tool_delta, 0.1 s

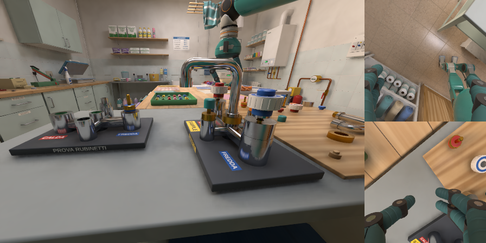R 168 27 526, 2 100 -1, 88 -3 -47, 32, tips 0 -25 145, 12 24 147, -12 24 147. L -421 -108 -172, 0 100 0, 79 0 62, 126, tips 0 75 145, 12 -74 147, -12 -74 147. Base. Head -38 20. Camera 1009, 0 34 94, 100 0 0

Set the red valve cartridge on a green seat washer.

R548538512500502466499t500499500i500500500m500500500 B500500500 E501500
